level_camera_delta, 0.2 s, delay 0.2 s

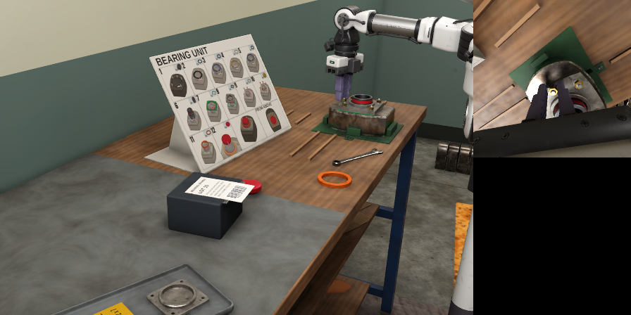R 315 416 1512, 0 100 0, 79 0 62, 18. Base. Camera 1360, 0 38 93, 100 0 0

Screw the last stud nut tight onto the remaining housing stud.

R497500494500391500500 B500500500
